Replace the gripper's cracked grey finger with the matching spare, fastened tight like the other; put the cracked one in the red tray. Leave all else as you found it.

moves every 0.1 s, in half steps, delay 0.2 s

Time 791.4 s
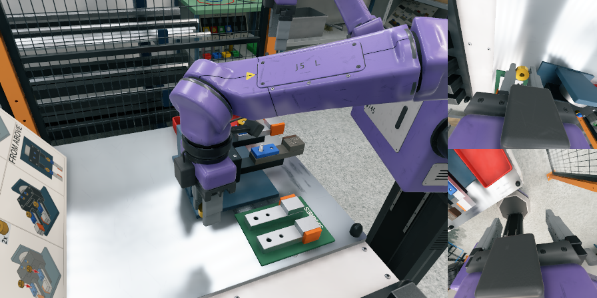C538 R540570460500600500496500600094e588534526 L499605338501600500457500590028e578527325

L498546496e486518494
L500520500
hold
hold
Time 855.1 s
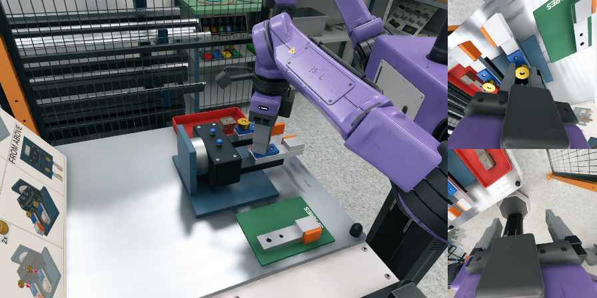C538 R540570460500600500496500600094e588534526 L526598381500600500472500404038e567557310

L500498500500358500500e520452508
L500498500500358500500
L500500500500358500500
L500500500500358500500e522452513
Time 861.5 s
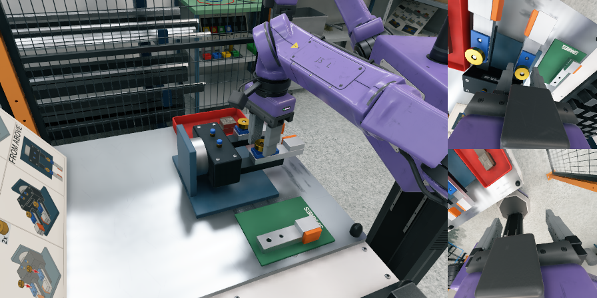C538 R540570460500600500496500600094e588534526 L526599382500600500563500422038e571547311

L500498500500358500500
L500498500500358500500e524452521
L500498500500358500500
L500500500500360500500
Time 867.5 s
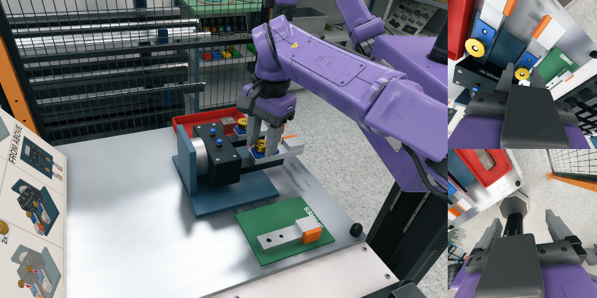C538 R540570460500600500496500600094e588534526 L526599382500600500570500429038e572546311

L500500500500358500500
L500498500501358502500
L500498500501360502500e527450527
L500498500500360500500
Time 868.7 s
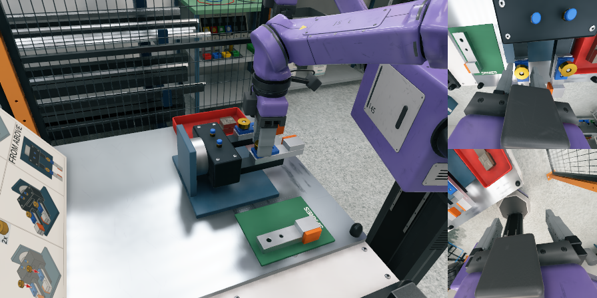C538 R540570460500600500496500600094e588534526 L526599382500600500480500598038e586521328

L500500500499360503500e536466571
L500498500499358503500
L500498500501358502500
L499498498500366500500e528482573
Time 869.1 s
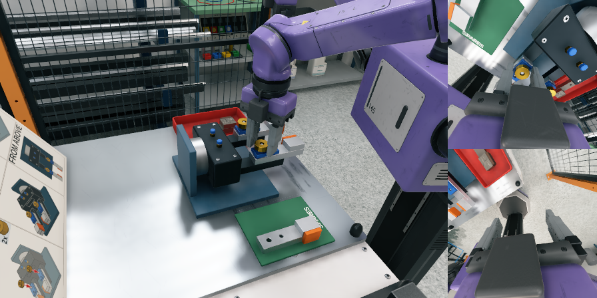C538 R540570460500600500496500600094e588534526 L526599382500600499415501552038e591514340

L499500498500404500500
L500500500500456500483
L500500500500526500500
L500500500500582500500
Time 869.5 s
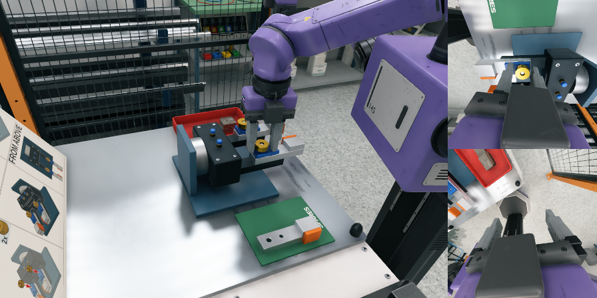C538 R540569460500600500496500600094e588534526 L526599382500600500402500479038e596510351

L500500500500618500500e474516430
L500500500500632500500
L500500500502634499490
L500500500501634497500e466534423
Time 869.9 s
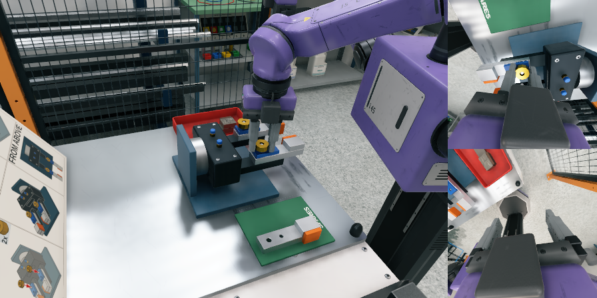C538 R540570460500600500496500600094e588534526 L526599382500600499400500499029e595511347

L500500500501634497500
L500500500501634497500
L500500500501634497500e463544436
L501500502500634500500
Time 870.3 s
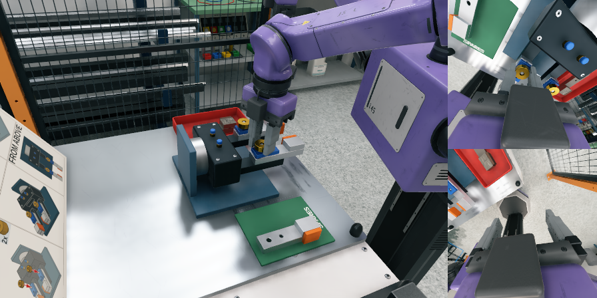C538 R540570460500600500496500600094e588534526 L526599381500600499435500576029e589516334

L501500502500634500500e465550444
L501500502500634500500
L501500502499636498500
L501500502499636498500e469552462
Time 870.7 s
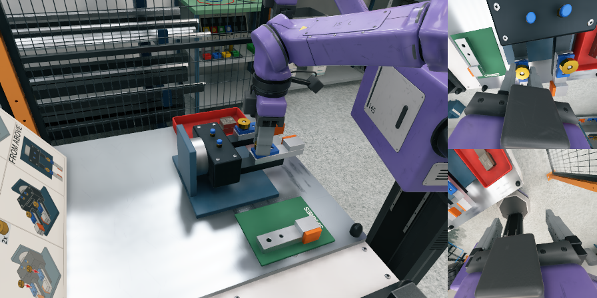C538 R540570460500600500496500600094e588534526 L526599381500600500507501600029e584523324

L501500502499636498500
L501500502500634500500
L501500502502634499500e472550472
L501500502502630499500
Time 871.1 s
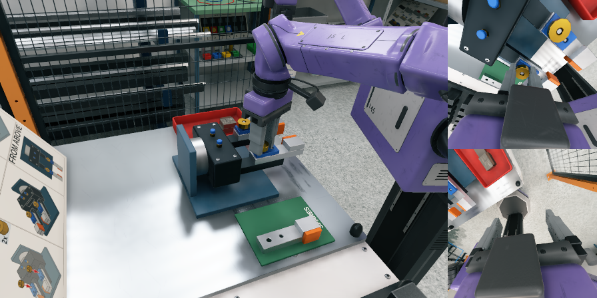C538 R540570460500600500496500600094e588534526 L526599381500600499569501572029e579532318

L501500502502606499500
L501500502500580500500
L501500502499560498500e488526490
L501500502499552498500
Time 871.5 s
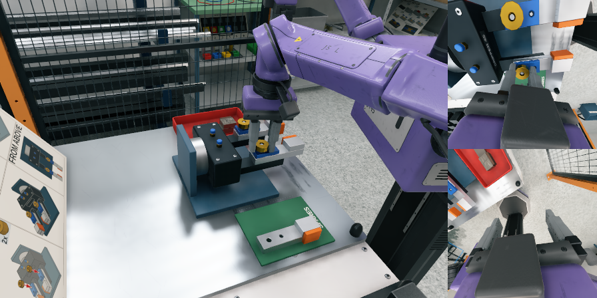C538 R540569460500600500496500600094e588534526 L526599381500600499600500505029e575539313

L501500502499548498500
L501500502500548500500
L501500502500548500500
L501500502500548500500
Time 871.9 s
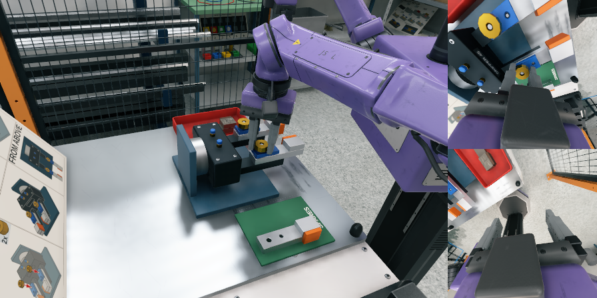C538 R540570460500600500496500600094e588534526 L526599381500600499594500465029e573543312

L501500502499548498500
L501500502499548498500
L501500502499548498500e490522494
L501500502501548497500
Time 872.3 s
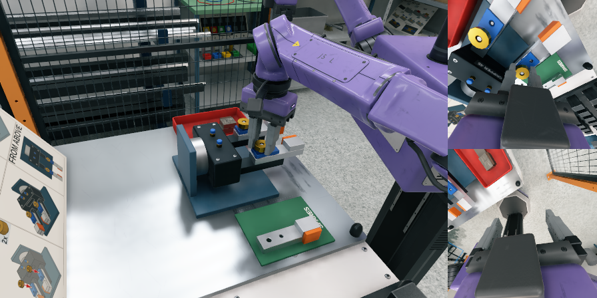C538 R540569460500600500496500600094e588534526 L526599381499600499580500440029e572545312

L501500502502548499500
L501500502500548500500
L501500502500548500500
L501500502500546500500
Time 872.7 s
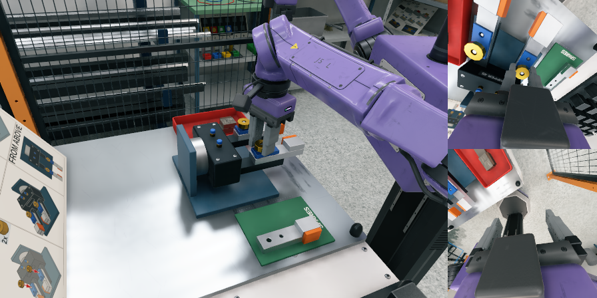C538 R540570460500600500496500600094e588534526 L526599381500600500561500421029e570549311

L501500502500538500500
L501500502500530500500
L500500500500496500500
hold
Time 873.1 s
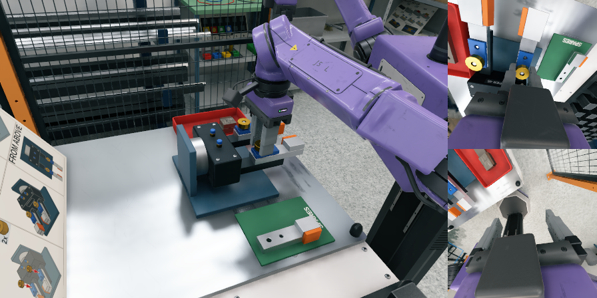C538 R540570460500600500496500600094e588534526 L526599381500600500541500409029e569551310

hold
hold
hold
L500500500500498500510
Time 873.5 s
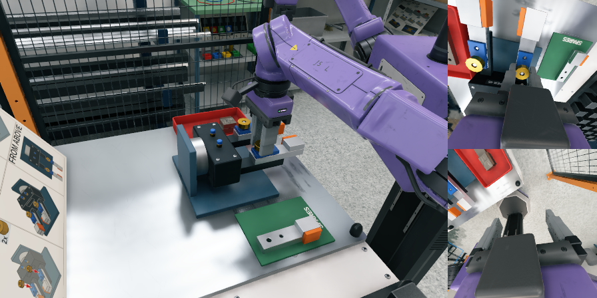C538 R540570460500600500496500600094e588534526 L526599381500600500539500408028e570550310

hold
hold
hold
L500498500
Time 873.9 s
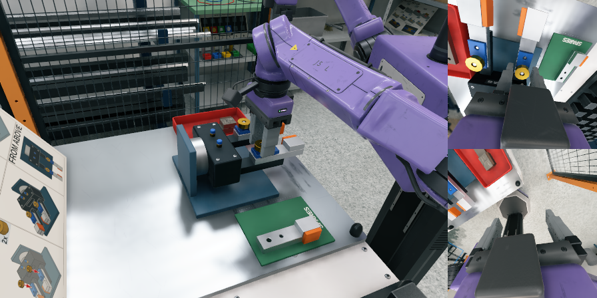C538 R540570460500600500496500600094e588534526 L526599381500600500540500408038e570550310

L500490500
L501478502
L504456503
L509432504500500500540
L521406507500500500540e518456513
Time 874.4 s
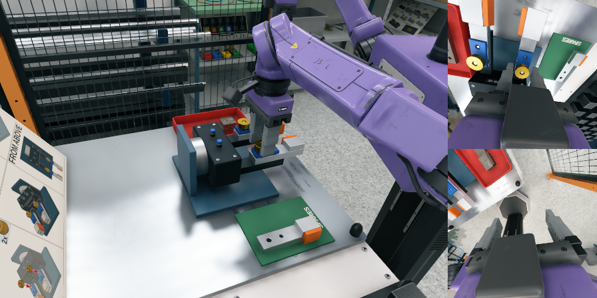C538 R540570460500600500496500600094e588534526 L526598381500600500540500409038e570550311

L536388513500500500527e524446517
L547378519e531438522
L554378522e536432527
L546398519e532442524
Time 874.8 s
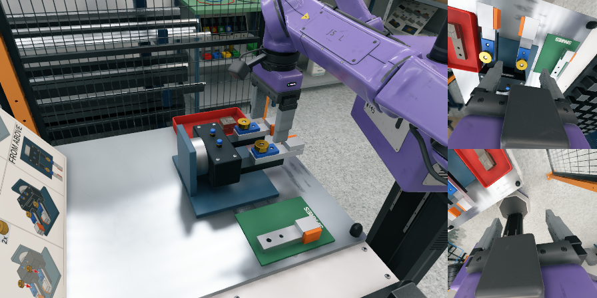C538 R540570460500600500496500600094e588534526 L529584383500600500540500409081e573543312

L534426514
L520458508
hold
hold
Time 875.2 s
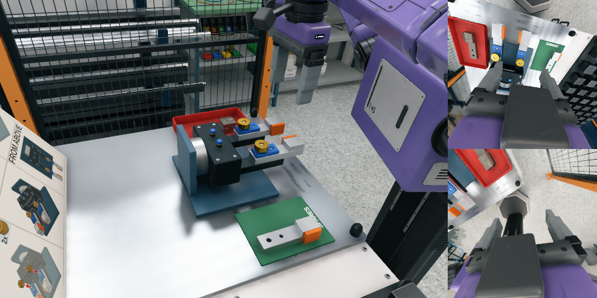C538 R540569460500600500496500600094e588534526 L536566386499600500540500409081e578533316

hold
hold
hold
hold
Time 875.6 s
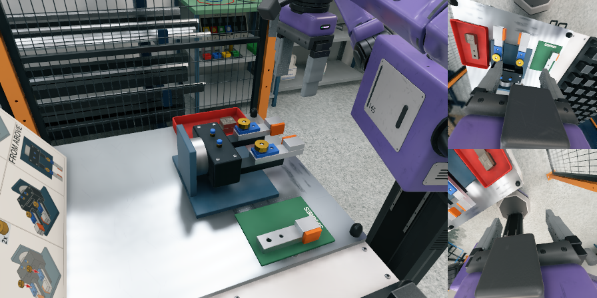C538 R540570460500600500496500600094e588534526 L537564386500600500540500409081e579532317

hold
hold
hold
hold
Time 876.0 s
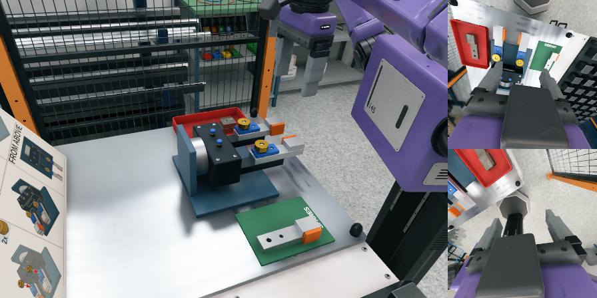C538 R540570460500600500496500600094e588534526 L537564386500600500540500409081e579532317

hold
hold
hold
hold
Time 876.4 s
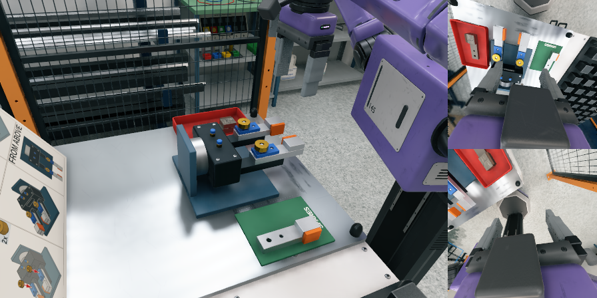C538 R540570460500600500496500600094e588534526 L537564386500600500540500409081e579532317

done
